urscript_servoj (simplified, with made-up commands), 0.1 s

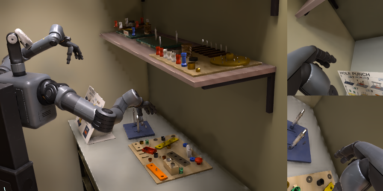R joints -19 73 0 122 36 -45 33, 518 -427 1008, 17 -13 -98, 98 8 16, 96, tips 17 -13 122, 29 106 123, 6 107 125, -18 107 121. L joints 81 58 -44 117 70 -101 69, 556 88 1316, 0 0 -100, -100 0 0, 96, tips 17 13 122, 29 -106 123, 6 -107 125, -18 -107 121. Torso joints 744. Base. Camera -1045 -1360 1779, 81 49 -33, 49 -87 -7
right: servoj([-0.3248, 1.2680, 0.0024, 2.1304, 0.6304, -0.7788, 0.5713])
right: rq_move(0)
right: set_thumb([0.017, -0.013, 0.122])
right: set_index([0.029, 0.106, 0.123])
right: set_middle([0.006, 0.107, 0.125])
right: set_ring([-0.018, 0.107, 0.121])
left: servoj([1.4192, 1.0104, -0.7721, 2.0406, 1.2279, -1.7701, 1.2093])
left: rq_move(0)
left: set_thumb([0.017, 0.013, 0.122])
left: set_index([0.029, -0.106, 0.123])
left: set_middle([0.006, -0.107, 0.125])
left: set_ring([-0.018, -0.107, 0.121])
set_torso([0.744])
set_base([0.000, 0.000, 0.0000])

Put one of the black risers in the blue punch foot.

right: servoj([-0.3257, 1.3793, 0.0063, 2.0923, 0.7375, -0.8626, 0.7900])
right: set_index([0.029, 0.107, 0.124])
left: servoj([1.4199, 1.0106, -0.7714, 2.0399, 1.2290, -1.7708, 1.2086])
